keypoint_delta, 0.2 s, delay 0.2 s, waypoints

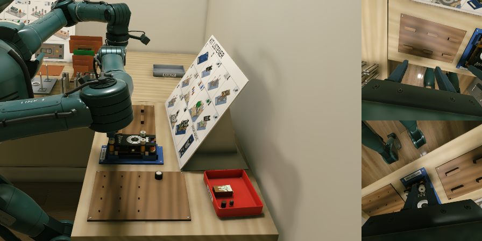R -154 521 920, 0 100 0, 15 0 99, 21. L -168 453 1123, 0 100 0, 8 0 -100, 68. Base. Camera 584, 3 46 89, 100 -7 0

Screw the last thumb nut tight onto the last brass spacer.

R500499499533501517467501485 L500500500501499500499500500 B500500500
